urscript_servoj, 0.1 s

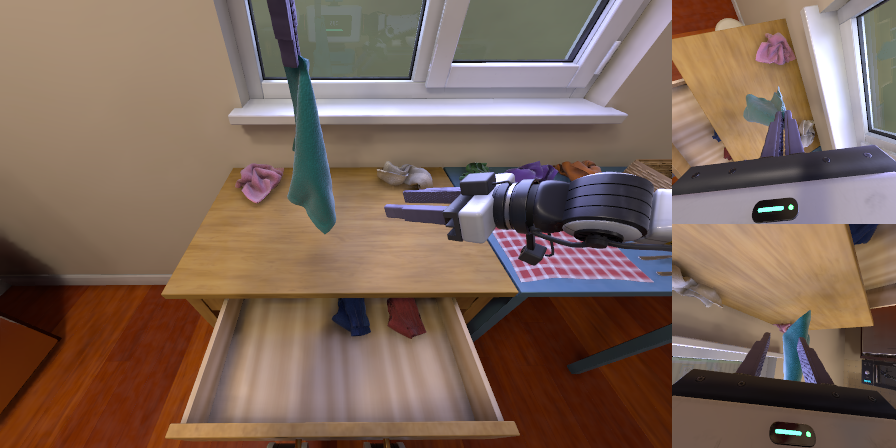R joints 109 70 -114 131 -121 24 -144, 498 -127 998, 62 61 -49, -70 71 -1, 51. L joints 125 8 -91 52 97 -96 -56, 604 71 1218, 43 0 -90, 89 -18 43, 4. Torso joints 318. Base. Head 0 45. Camera 151 0 1289, 71 0 -71, 0 -100 0
servoj([1.8964, 1.2297, -1.9949, 2.2780, -2.1070, 0.4274, -2.5215]) # right
rq_move(154) # right
servoj([2.1893, 0.1418, -1.5883, 0.9105, 1.6992, -1.6804, -0.9748]) # left
rq_move(247) # left
set_torso([0.318])
set_base([0.000, 0.000, 0.0000])
set_head([-0.0008, 0.7855])

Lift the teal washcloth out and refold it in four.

servoj([2.1895, 0.1429, -1.5882, 0.9128, 1.6986, -1.6792, -0.9750]) # left
rq_move(255) # left
